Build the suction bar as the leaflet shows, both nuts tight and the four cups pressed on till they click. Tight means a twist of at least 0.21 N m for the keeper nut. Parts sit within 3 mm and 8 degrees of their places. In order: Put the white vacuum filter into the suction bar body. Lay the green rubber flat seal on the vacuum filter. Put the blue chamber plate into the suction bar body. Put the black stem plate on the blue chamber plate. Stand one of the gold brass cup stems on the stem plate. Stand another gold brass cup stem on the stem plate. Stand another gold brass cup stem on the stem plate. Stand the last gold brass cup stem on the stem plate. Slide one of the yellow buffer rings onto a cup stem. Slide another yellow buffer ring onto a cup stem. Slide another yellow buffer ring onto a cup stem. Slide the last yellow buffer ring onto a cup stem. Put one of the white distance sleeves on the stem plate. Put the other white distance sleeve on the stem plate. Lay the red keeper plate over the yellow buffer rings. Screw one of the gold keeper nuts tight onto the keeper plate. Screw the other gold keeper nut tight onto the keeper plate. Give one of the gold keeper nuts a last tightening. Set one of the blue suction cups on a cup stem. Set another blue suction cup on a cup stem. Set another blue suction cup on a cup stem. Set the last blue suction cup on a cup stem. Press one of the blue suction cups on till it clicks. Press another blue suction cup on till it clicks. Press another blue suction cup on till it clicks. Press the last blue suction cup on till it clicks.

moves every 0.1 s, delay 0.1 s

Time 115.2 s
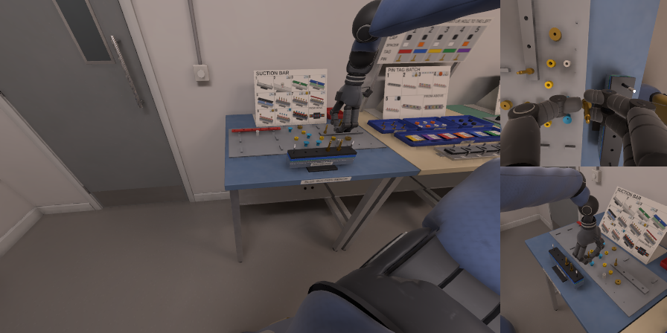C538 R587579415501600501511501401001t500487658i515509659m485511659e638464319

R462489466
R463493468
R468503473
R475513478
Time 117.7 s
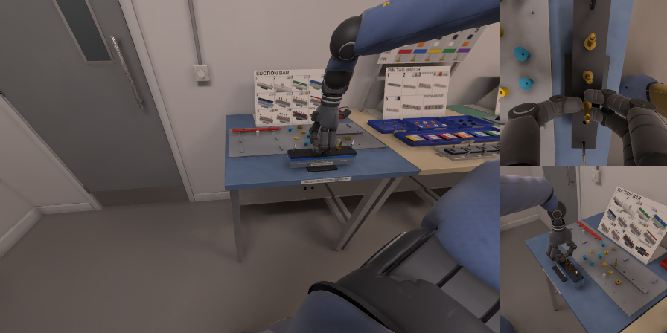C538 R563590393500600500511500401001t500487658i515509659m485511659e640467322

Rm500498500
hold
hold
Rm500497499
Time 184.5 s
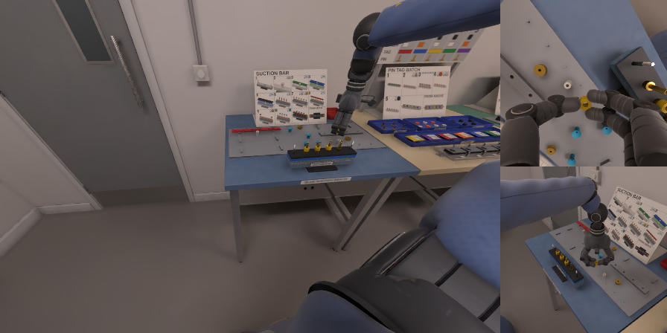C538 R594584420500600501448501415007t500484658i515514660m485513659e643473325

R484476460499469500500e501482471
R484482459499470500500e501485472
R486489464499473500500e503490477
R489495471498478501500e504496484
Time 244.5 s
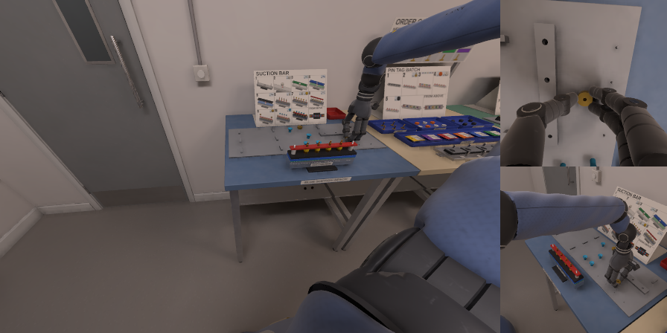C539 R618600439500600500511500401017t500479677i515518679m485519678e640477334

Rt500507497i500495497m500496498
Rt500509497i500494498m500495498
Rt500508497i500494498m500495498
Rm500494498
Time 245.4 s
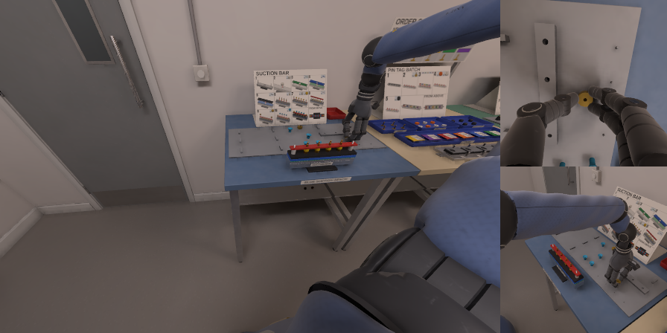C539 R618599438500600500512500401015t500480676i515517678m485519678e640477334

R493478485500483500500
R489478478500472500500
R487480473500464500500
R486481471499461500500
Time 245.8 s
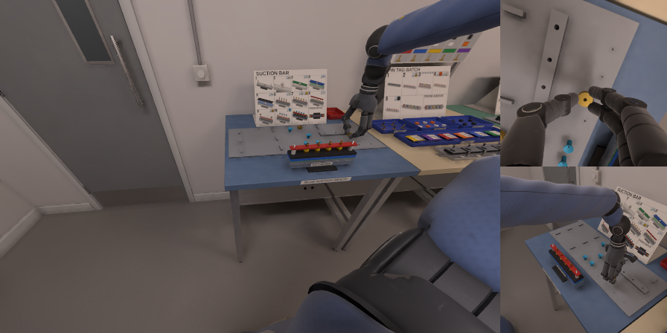C539 R614591431500600501543500410015t500480676i515517678m485519678e638470328

R485481470499461500500
R485481470499461500500
R486481470499461501500e504491478
R486481471499460501500e513501479
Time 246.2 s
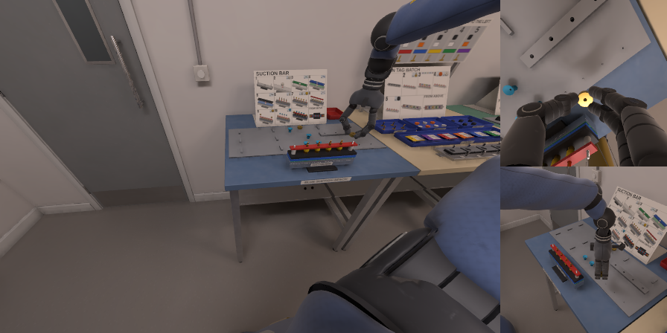C538 R608583419501600500586499449015t500480676i515517678m485519678e634458317

R486482471499460501500e515504480
R485481471499461500500e511501481
R484481471499461500500e512503482
R484484471499461500500e506498482
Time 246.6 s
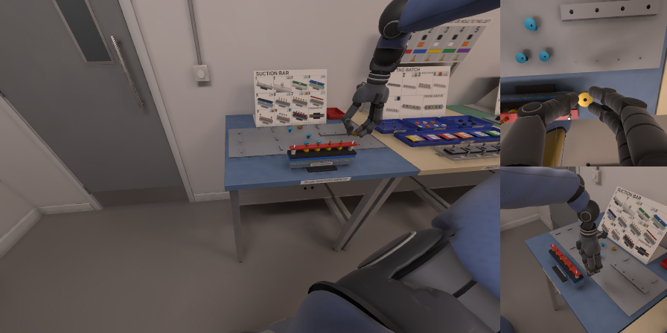C538 R602576407501600501600499507015t500480676i515517678m485519678e639458306

R486488472499464500500
R489495479499472500500
R493501486499482501500
R497503493499491501500
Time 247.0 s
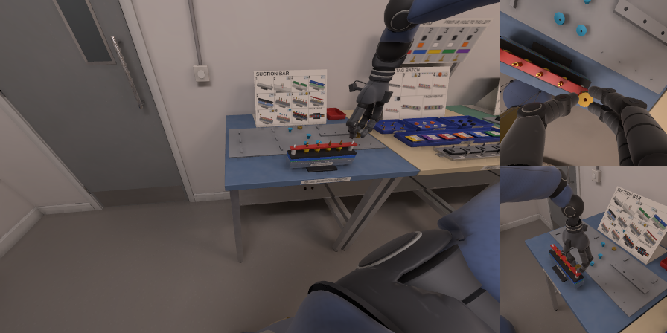C538 R597573397501600501585499552015t500480676i515517678m485519678e640455298

R499501497
hold
hold
hold
hold
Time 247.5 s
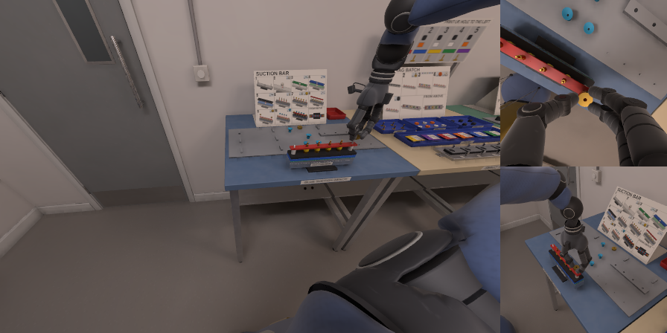C538 R597573396500600500583500556015t500480676i515517678m485519678e640455297

hold
R499499499
R498500499
R497502499
R498503499
R499503499
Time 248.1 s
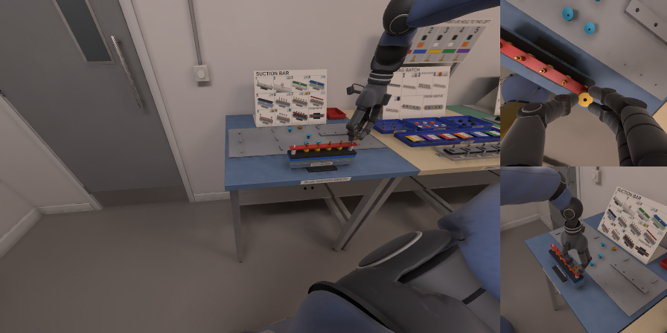C538 R596575396500600500583500556015t500480676i515517678m485519678e641455298

R500503499
R500503499
R500503499
R500503498
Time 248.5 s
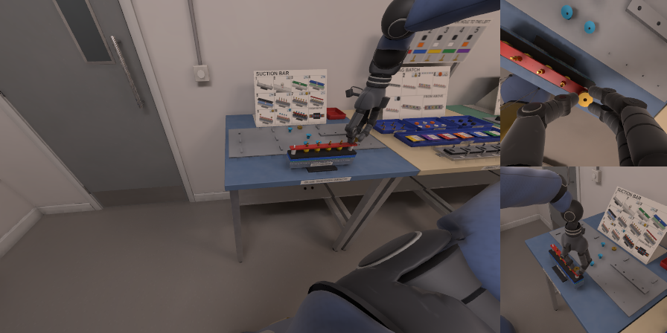C538 R596577396500600500583500556015t500480676i515517678m485519678e641456299

R500503498
hold
R500498499
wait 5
R499499499500510500500
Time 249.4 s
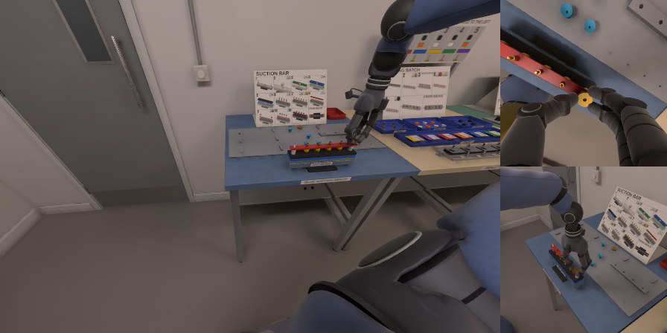C538 R596578396500600500583500556015t500480676i515517678m485518678e642457299

R499499500500523500500t500509497i500494498m500493498
R500499500500534500500
R500499500501542500500t500510497
R500499501501546499500
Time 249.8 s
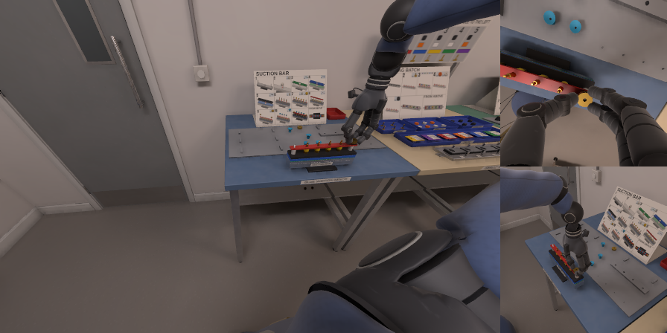C538 R596578396500600500596500529015t500480676i515517678m485518678e644459300

R499499501500547500500
R500499501500547500500
R500499501500547500500
R500499501500547500500
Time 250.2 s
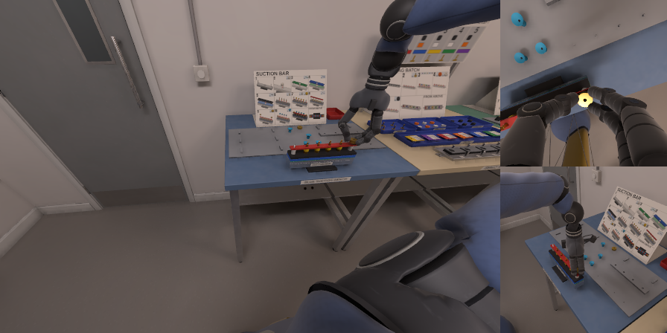C538 R596578397500600500592500460015t500480677i515516678m485518678e648465302

R501499500500547499500
R501499500500547499500
R501499500501547500500
R501499500501546500500e506508502
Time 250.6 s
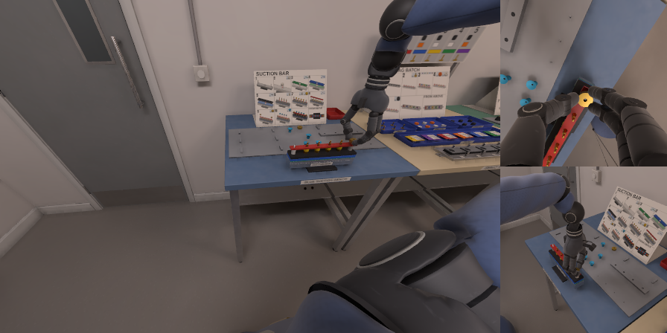C538 R597578397500600500544500410015t500481676i515517678m485519678e651469304

R501499499500545500500t500508497i500493498m500491497e494492499
R501499499500545499500
R501499499500546499500
R502499499501546500500
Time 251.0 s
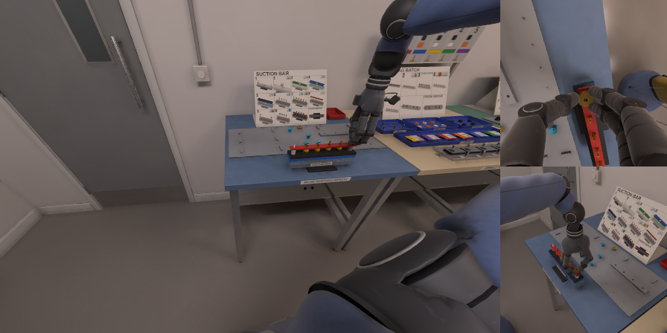C538 R597578397500600500476500403015t500481676i515518678m485519678e651469303

R501499499501545500500e502503500
R501499498500544500500e493490497
R500499498500543499500
R500499498501544499500
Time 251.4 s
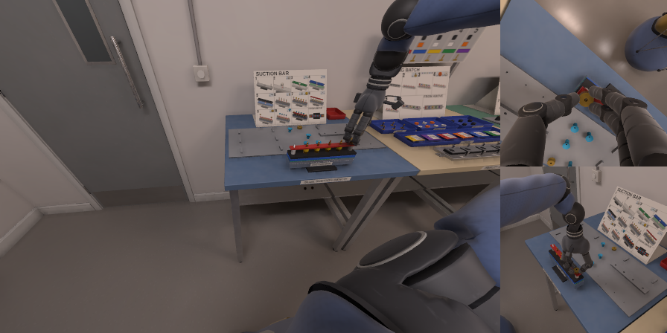C538 R597578397500600500421500439015t500482676i515518678m485520678e652469303

R500499498501546500500
R500499498500545500500e505508502
R500499498500544500500e493491498
R499499498500544499500e494491498
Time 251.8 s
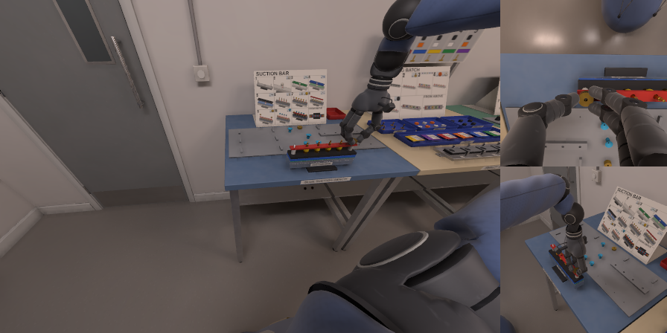C538 R598578396500600500400500502015t500481676i515518678m485519678e654472303

R499499498501545499500
R500499499501546500500
R500499499500545500500e505507503
R499499499500543500500e493490499
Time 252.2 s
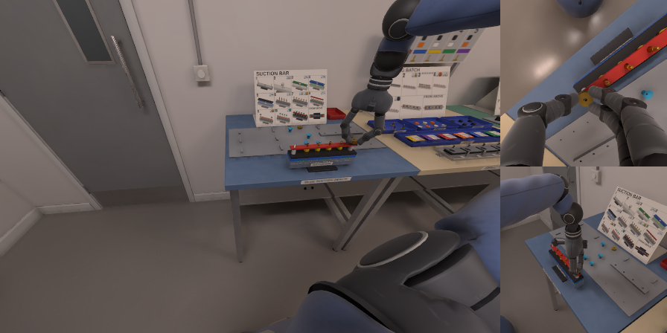C538 R597578396500600500423500564015t500481676i515517678m485518678e654472303

R499499499500544500500e494491499
R499499499500546500500
R499499499501547500500
R499499499501545499500t500506498i500496499m500495498e504507503
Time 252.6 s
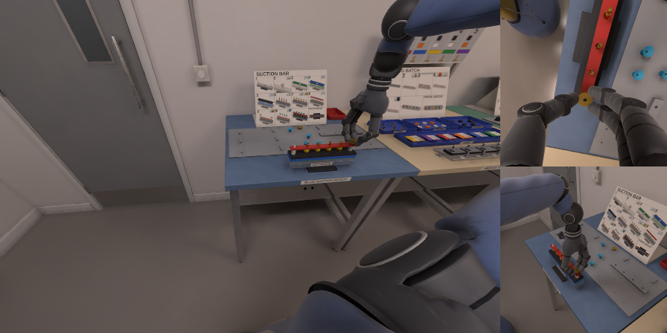C538 R597578396500600500480500598015t500480677i515517678m485518678e653471303

R499499499500536499500t500502500i500499500m500499500e493491499
R499499499500522500500t500499500i500501500m500502500e491488498
R500499498500500500500t500498500i500503500m500503500
R501499498500479500500t500497500i500504500m500504500
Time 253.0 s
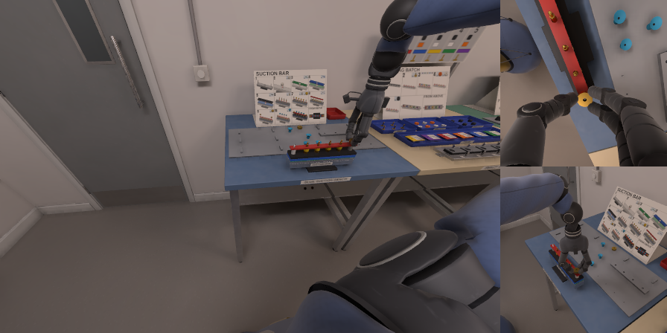C538 R596578396500600500532500595017t500479677i515517678m485519678e652469302

R501498498500464500500t500497500i500504500m500504500
R501498498500456500500i500503500m500502500e493491496
R501498499500455500500m500501500
R501498499500455500500e499498500
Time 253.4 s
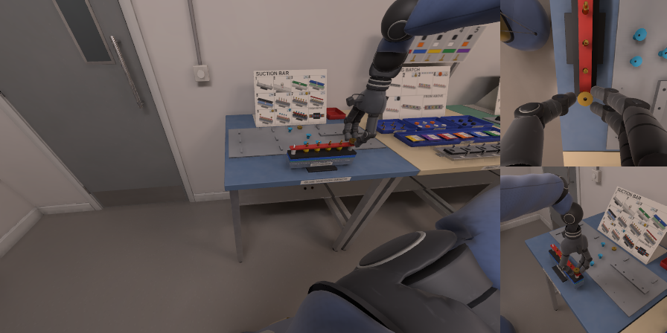C538 R597578395500600500486500599024t500475677i515522678m485523678e649465301

R500498499500455501500
R501499500500453501500i500501500
R501498500500453500500
R500498499500453500500
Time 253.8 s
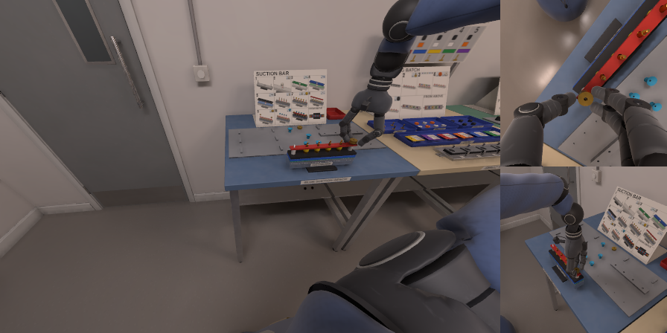C538 R597579396500600500426500567025t500475677i515523678m485523678e647463300

R500498500500453500500
R501498500500452500500e489489499
R500498500501452500500m500501500
R499498500501452500500
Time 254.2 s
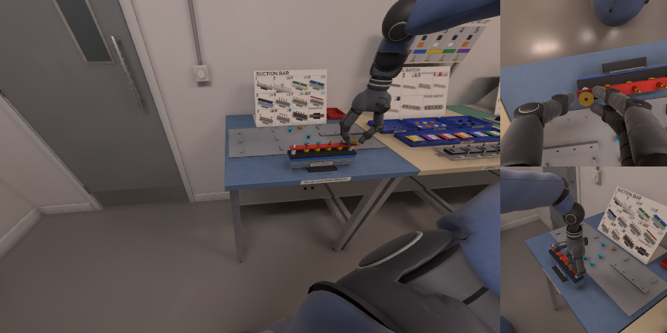C538 R598578396500600500400500502026t500475677i515524678m485523678e643458299

R499498500500452500500e488489501
R499498500500453500500
R499498500500453500500
R499498500500453500500e488489501
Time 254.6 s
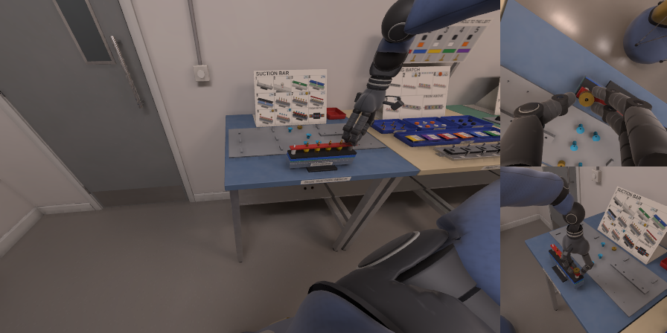C538 R598578397500600500424500435026t500475677i515524678m485524678e637452298

R499498500500453500500
R498498499500453500500
R498499498500452501500e487490500
R499498499500452501500
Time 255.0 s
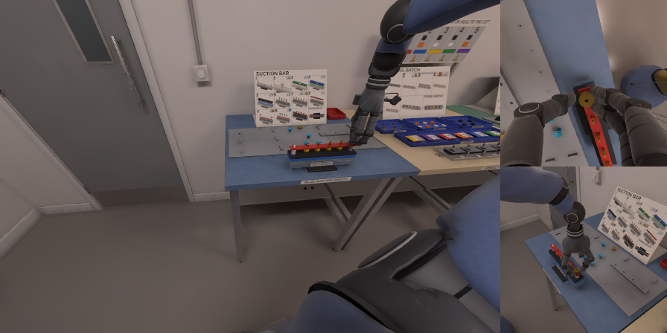C538 R597578397501600499485500401026t500475677i515524678m485524678e631447298

R499498499501452500500m500499500
R498498498501453500500
R498498498500452500500
R499498498500452500500
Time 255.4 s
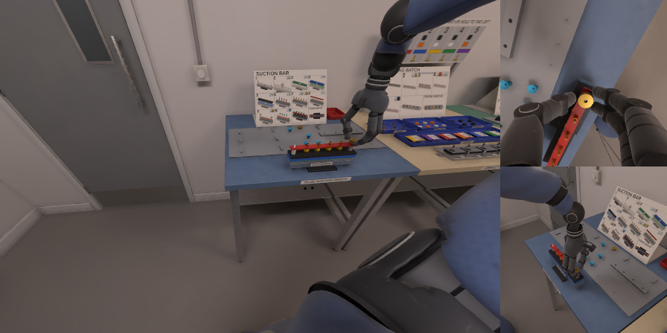C538 R597578397500600500554500416026t500475677i515524678m485524678e624442297

R499498498500453501500
R499498497500453501500e497498501
R499498497500453500500e502502501
R499499497500452500500t500505500i500495500m500496500e504503502
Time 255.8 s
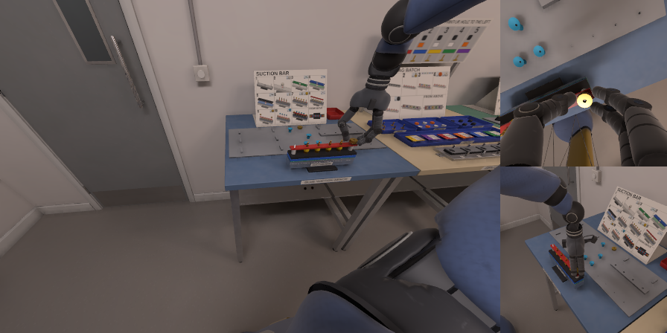C538 R596578397500600500598500482026t500475677i515524678m485523678e619438297

R499499497500452500500t500506500i500494500m500495500e503502502
R499498497500454500500t500503500i500494500m500495500e505503502
R500499497500462500500t500500499i500494500m500495500e514510502
R500499498500471500500i500494500m500500499e523516503
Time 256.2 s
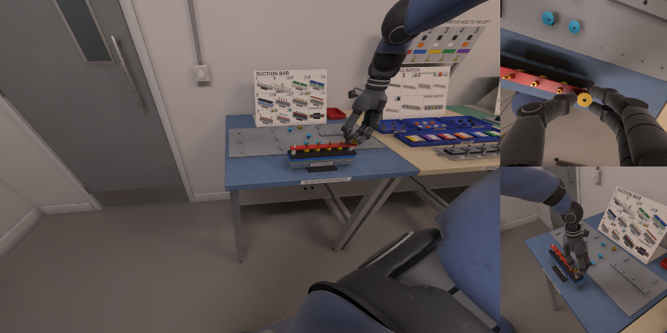C538 R596578396500600500591500542019t500478678i515519679m485519678e620439296

R500499499500484500500t500505498i500498498m500499499
Rt500510498i500496498m500497499
Rt500512496i500495497m500494498
R499498498500500500500t500512496i500493497m500493498
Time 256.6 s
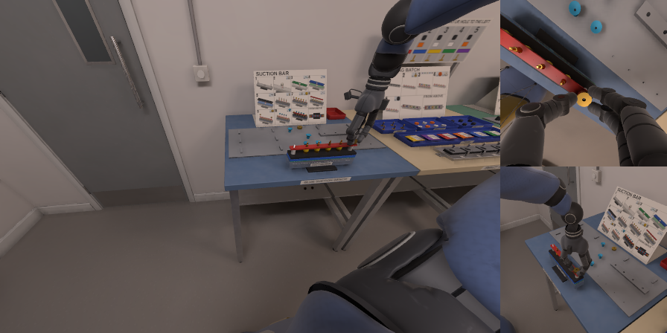C538 R596579396500600500576500565017t500478677i515517678m485518678e625442296

R500498499500502500500m500492497e507507503
R500498499500511500500t500507497i500494498m500494498e522518505
R500498500500521500500i500495498e538532507
R500498500500529500500t500508497i500494498e538534509
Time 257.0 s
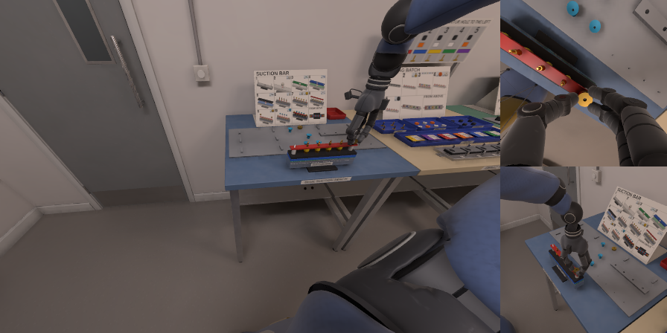C538 R596578396500600500580500560015t500480677i515517678m485518678e629445297

R499498500500534500500t500510497m500494498
R499498500500538499500t500512496i500494498m500494498
R499498501500543499500
R499498501500546500500t500511496i500493498
